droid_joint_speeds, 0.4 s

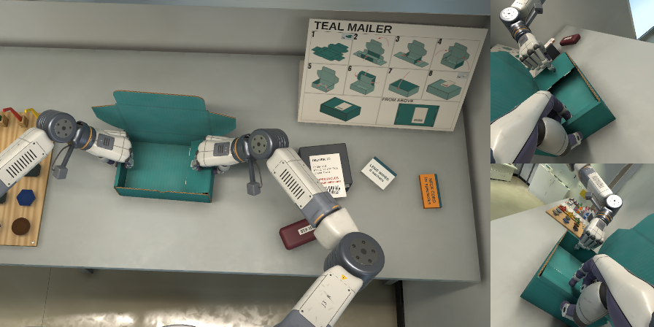R joints 57 39 -70 78 112 -56 -68, 562 -104 891, 2 23 -97, 5 97 24, 16, tips 15 24 124, 15 66 124, 7 43 69, -10 41 62, -22 40 56. L joints 62 33 -76 71 107 -62 -70, 576 111 866, 0 -6 -100, 5 100 -6, 0, tips 16 -34 124, 17 -53 123, 7 -46 60, -10 -43 56, -22 -42 51. Torso joints 745. Base. Camera 104 -216 2201, 34 1 -94, 4 -100 0

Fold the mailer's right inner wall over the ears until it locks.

[0.00, 0.00, -0.02, -0.01, -0.06, -0.01, 0.02, 0.92, 0.002, 0.003, -0.001, 0.000, 0.000, 0.000, 0.000, 0.000, 0.003, 0.000, 0.000, 0.003, 0.002, 0.000, 0.003, 0.00, 0.00, 0.00, 0.00, 0.00, 0.00, 0.00, 1.00, 0.000, 0.000, 0.000, 0.000, 0.000, 0.000, 0.000, 0.000, 0.000, 0.000, 0.000, 0.000, 0.000, 0.000, 0.000, 0.000, 0.000, 0.000, 0.000]
